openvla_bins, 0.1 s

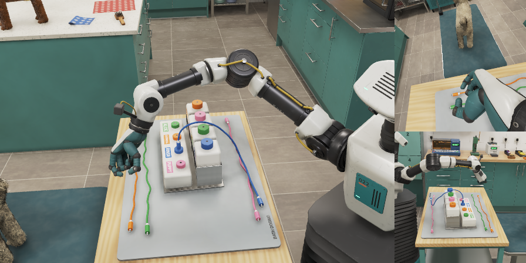R -198 128 1095, 15 98 -15, -81 21 54, 13, tips 17 27 106, 17 67 108, 7 43 74, -10 40 66, -22 39 59. Base. Camera 1741, -3 -82 -57

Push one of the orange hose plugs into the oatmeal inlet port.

127 135 129 134 115 130 35 128 128 128 128 128 128 128 128 128 128 128 128 128 128 128 128 128 128
